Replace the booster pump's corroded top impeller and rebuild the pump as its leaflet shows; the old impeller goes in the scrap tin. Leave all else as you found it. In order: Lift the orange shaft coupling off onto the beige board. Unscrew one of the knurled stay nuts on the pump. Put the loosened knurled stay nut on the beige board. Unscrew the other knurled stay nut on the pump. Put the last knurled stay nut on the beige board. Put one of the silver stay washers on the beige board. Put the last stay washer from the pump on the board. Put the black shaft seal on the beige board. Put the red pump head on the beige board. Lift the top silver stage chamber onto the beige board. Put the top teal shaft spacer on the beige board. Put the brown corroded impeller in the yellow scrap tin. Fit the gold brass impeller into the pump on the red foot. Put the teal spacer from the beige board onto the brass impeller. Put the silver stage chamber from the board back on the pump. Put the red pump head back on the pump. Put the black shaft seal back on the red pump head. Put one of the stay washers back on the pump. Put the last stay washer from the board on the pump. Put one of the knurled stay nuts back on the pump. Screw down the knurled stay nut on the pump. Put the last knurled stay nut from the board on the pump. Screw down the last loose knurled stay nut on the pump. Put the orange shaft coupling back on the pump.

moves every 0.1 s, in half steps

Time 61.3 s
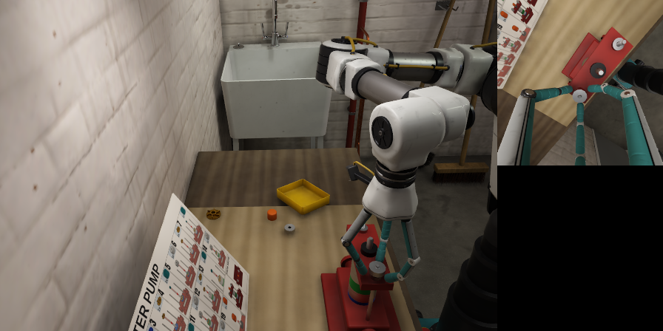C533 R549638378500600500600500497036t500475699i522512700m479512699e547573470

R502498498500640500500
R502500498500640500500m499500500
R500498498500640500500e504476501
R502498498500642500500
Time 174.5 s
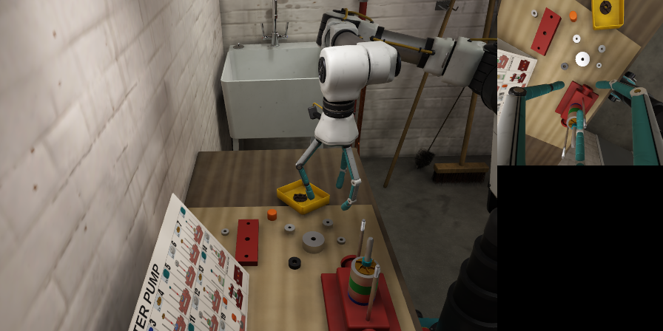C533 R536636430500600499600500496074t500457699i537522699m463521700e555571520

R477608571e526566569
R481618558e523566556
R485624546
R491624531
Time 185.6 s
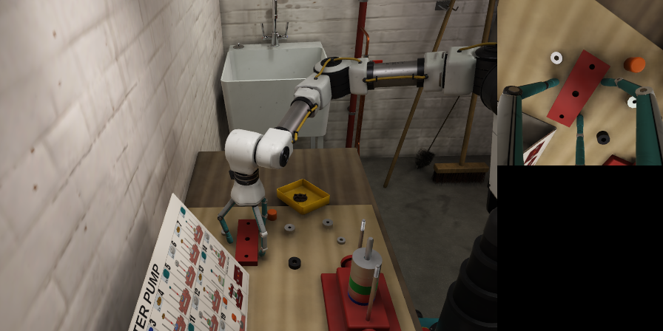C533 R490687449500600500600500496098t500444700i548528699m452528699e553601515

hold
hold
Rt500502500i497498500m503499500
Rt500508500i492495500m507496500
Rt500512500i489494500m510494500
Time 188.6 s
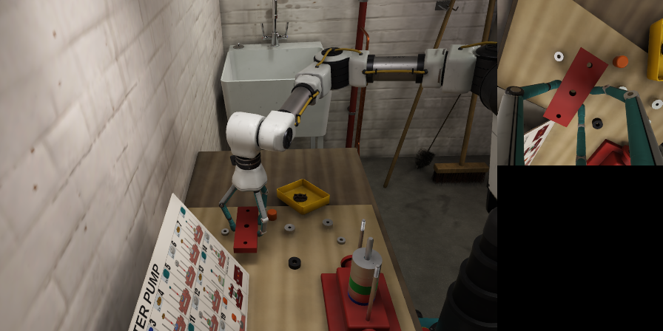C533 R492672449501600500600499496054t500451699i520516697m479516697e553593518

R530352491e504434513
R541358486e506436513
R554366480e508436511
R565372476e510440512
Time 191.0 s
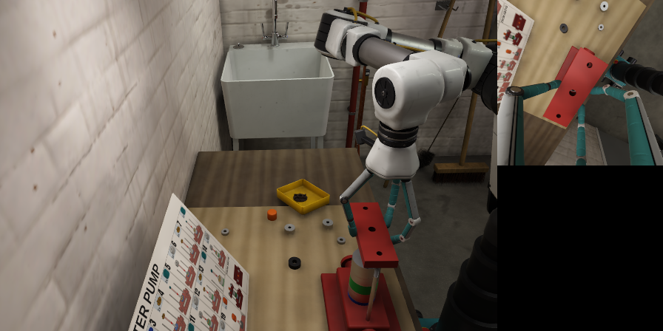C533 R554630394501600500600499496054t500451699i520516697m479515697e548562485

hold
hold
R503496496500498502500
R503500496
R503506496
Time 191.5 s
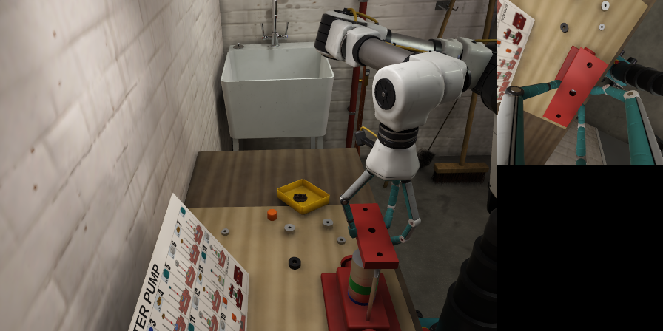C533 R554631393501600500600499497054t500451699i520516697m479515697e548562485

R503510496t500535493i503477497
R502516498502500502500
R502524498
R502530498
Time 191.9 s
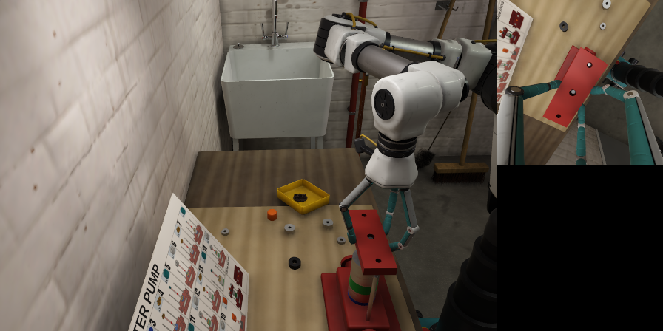C533 R554635393500600500600500497054t500451699i520516698m479516697e548564485

R502532498
R504532499
R504532499
R502526498
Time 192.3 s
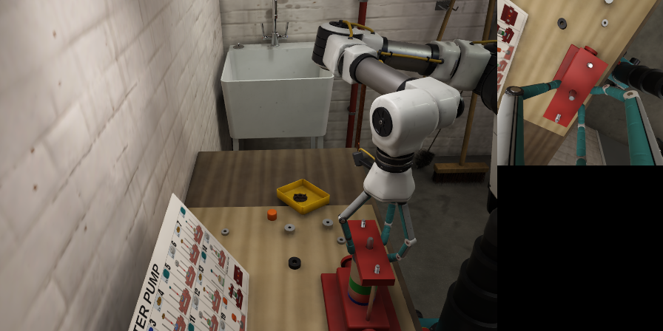C533 R554642393500600500600500497054t500451699i520516698m479515697e547569485

R502518498
R502508498
hold
hold
R503500496t500527495i498488497m502490498
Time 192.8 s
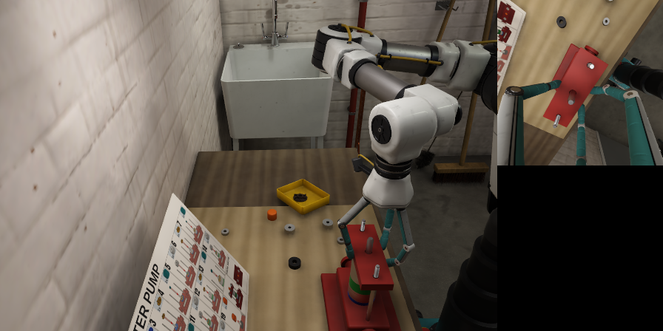C533 R554645393500600500600500497054t500451699i520516698m479516697e546571485

Rt500509499i501494499m499495499
Rt500499500i501500500m499500500
Rt500498500m498500500
R502498498t500499500i502500500m497500500
Rt500499500i503500500m497500500
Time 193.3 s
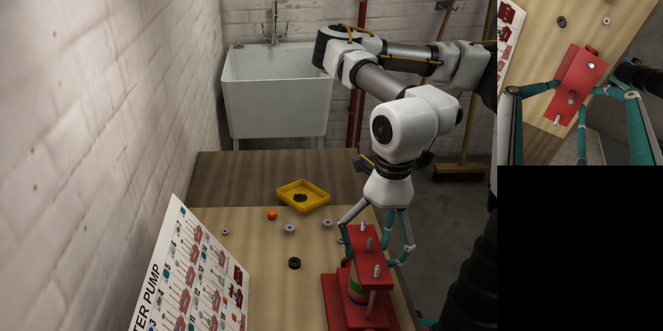C533 R554645393500600500600500497058t500448699i521517697m478517697e546571484

Rt500495500i509503501m492503501
R502496498t500489501i522509502m478509502
R502484498t500489500i525511501m476510501
R502468498t500495500i516507500m485507501
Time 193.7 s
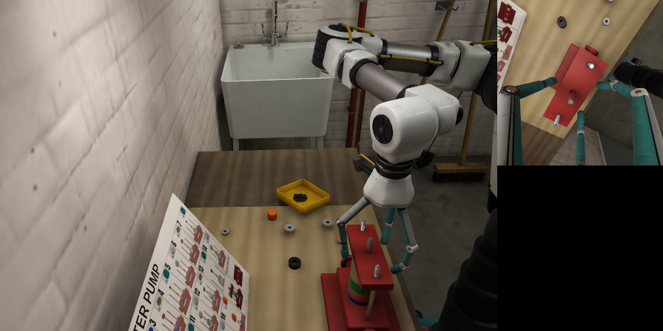C533 R554644393500600500600500497094t500438700i541526699m458525699e546570485

R502442498t500501500i506502500m495502500e507466505
R502426498t500504500e510456504
R502424498t500504500
R503440496t500504500
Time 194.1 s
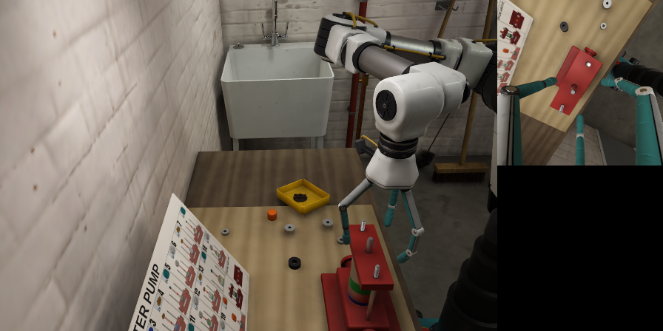C533 R554633394499600500600501497100t500440699i547528699m453527699e548564485

R501462496t500504500
Rt500504500
R502494498
Rt500501500
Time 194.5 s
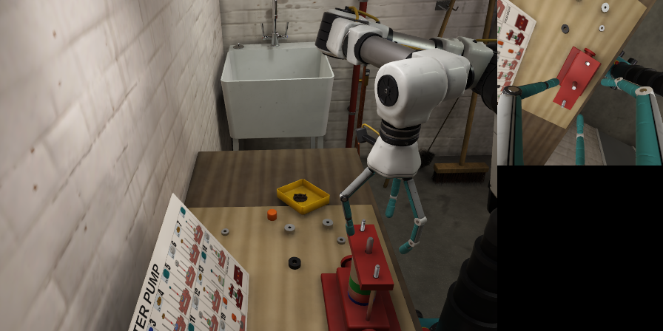C533 R554629393500600500600500497097t500445699i547528699m453527699e548561484

hold
R502496498t500503500i498498500m503498500
R495482503t500509500i493495500m508496500
R486468514t500512500i490494500m511494500
R462466538t500512500i489494500m511494500
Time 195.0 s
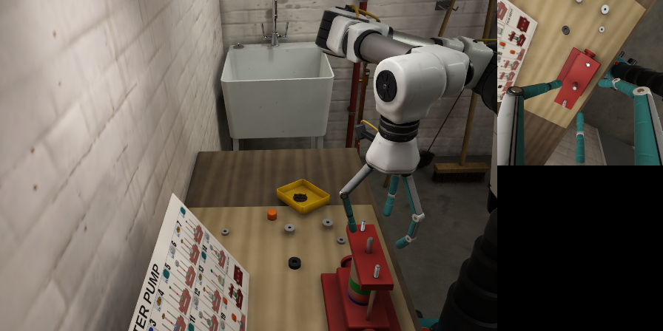C533 R553626394500600500600500497080t500454699i541523699m460523699e549560486

R440476559t500512500i490494500m510494500
R421500577t500511500i490494500m509494500e504520576
R414524582t500507499i492495499m508495499e504530576
R416548582t500501500i499500500m501500500e505540574
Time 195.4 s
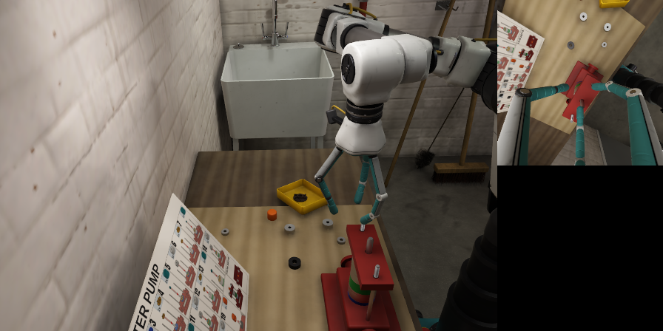C533 R542625405500600500600500497054t500467699i530517699m471517699e550563497

R421564577500500500500t500502500i498499500m501499500
R429578568t500512498i486492497m514492497
R436588561t500501500i499499500m501499500
R445600552t500496501i503502501m497502501
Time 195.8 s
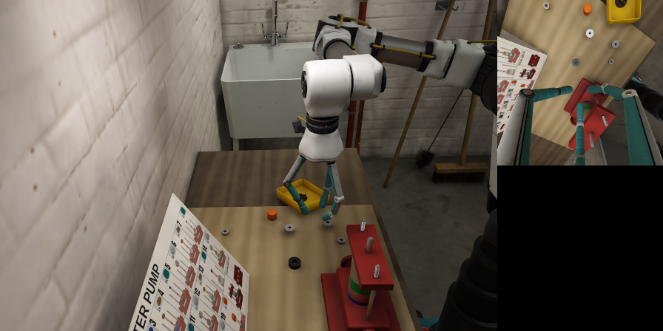C533 R527638420501600499600499497034t500475698i520511698m480511697e550572508

R454610545e505560535
R464618537
R471620528
R481620517
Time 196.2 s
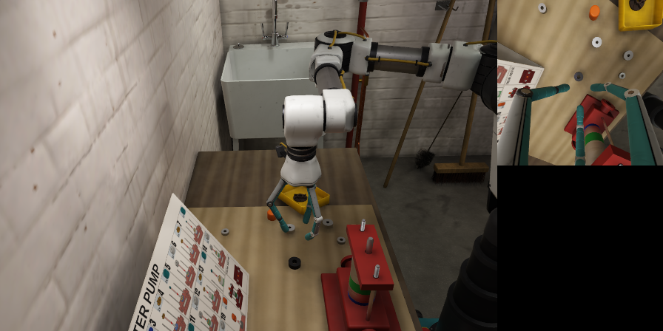C533 R519659427501600500600499497049t500469700i527516699m473515699e551583513

R488614510
R497592504
R500566500
R502534498
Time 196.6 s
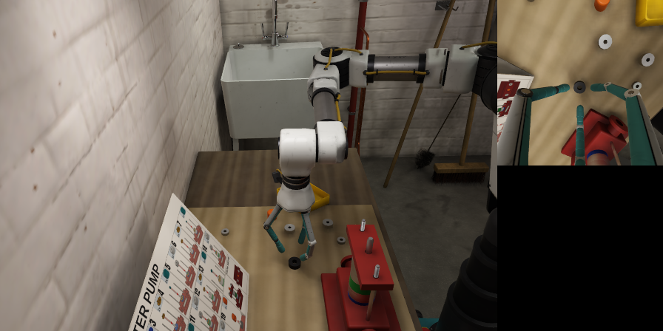C533 R517677429501600500600499497049t500469700i527516699m473515699e551594514

R502514498
hold
hold
hold
R500520498t500505500i496497500m504498500e500506498
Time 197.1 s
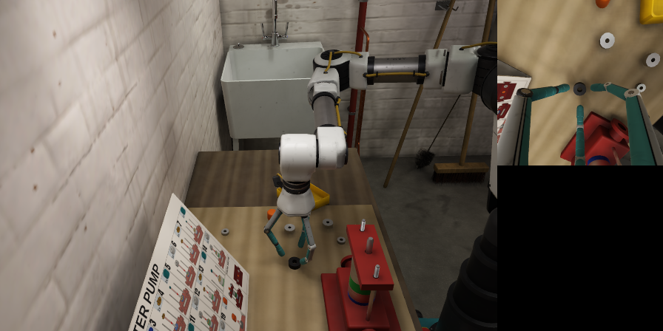C533 R517679429500600500600500497049t500469700i527516699m473515699e551595514

R500538498
R502548498t500505500i496498500m504498500
R502540498t500505500i496498500m503498500
R500522498t500505500i496498500m503498500
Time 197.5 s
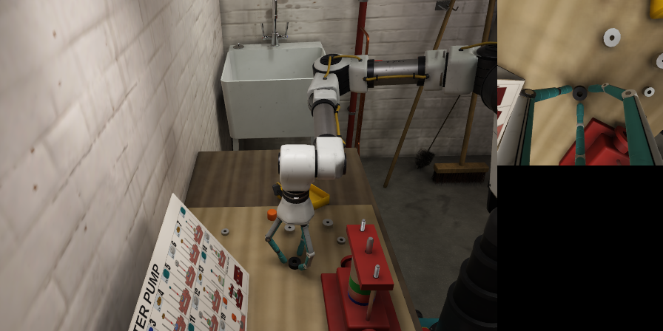C533 R517685429500600500600500497039t500474700i522513699m478513699e551598513

Rt500505500i496498500m503498500
Rt500505500i496498500m503498500
R502498498t500505500i496498500m503498500
Rt500501500i496497500m503498500
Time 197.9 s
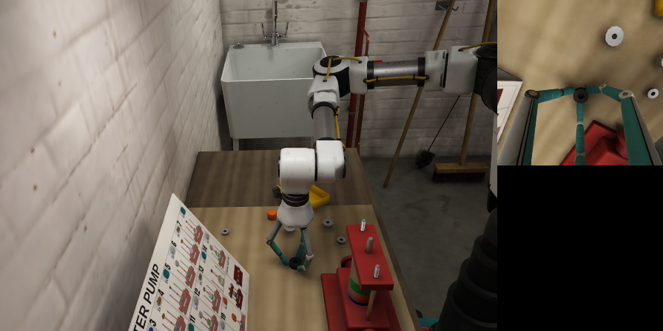C533 R517687429500600500600500497028t500481700i518510700m481511699e551599513

Rt500503499i497498499m503498499
R502496498t500507497i492495497m508495497
R502494498t500509497i490494496m510494497
R502484498
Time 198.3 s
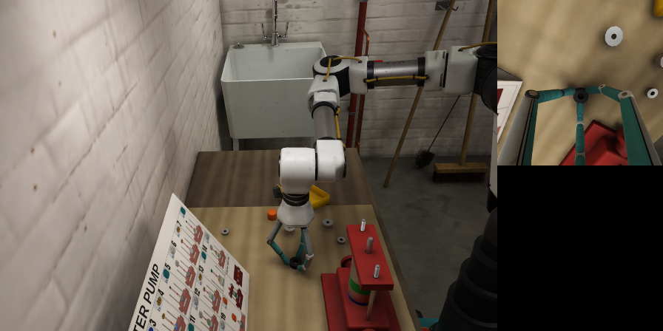C533 R517687429500600500600500497026t500482699i517510699m482511699e551599513

R502470498m510494497
R501442496
R503414496
R507388491
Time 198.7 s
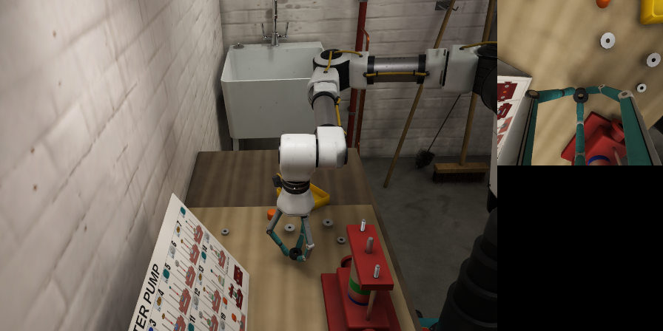C533 R517676429500600500600500497026t500482699i517510699m482511699e551594513

R515374484e496430497
R524368475e496424489
R532366467
R541372456
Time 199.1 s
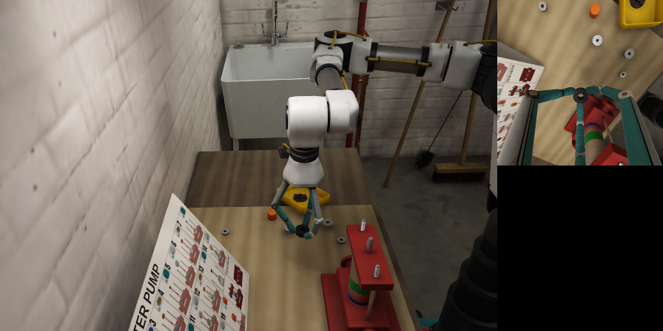C533 R521653424500600500600500497026t500482699i517510699m482511699e551582512

R549378447
R556388440i490496497
R561394433e494436446
R568404426e497436441
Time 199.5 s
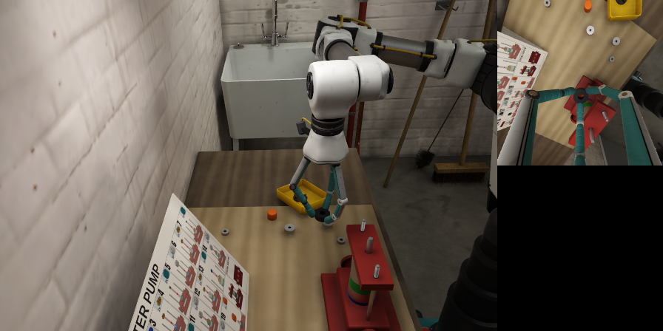C533 R531634414500600500600500497026t500483699i516510699m482511699e550571505

R574414418
R580430413
R580452413500502498500
R570488426
